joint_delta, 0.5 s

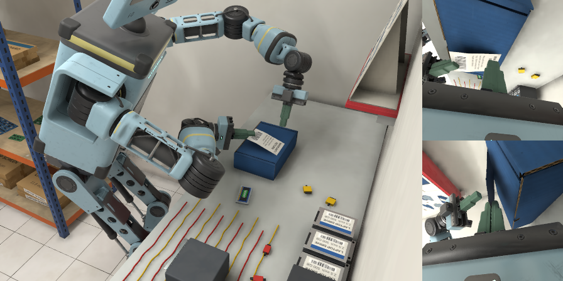R joints 88 14 -109 117 -27 -95 14, 464 39 96, 96 24 -14, -16 6 -99, 0. L joints 123 23 -108 73 124 -68 -69, 571 71 131, -14 -39 -91, 94 -33 -1, 0. Torso joints 418. Base. Camera 477 -1034 806, -11 82 -57, 99 14 -1

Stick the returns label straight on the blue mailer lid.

R483495487481483504513499 L461440484495479561540501 T501 B500500500
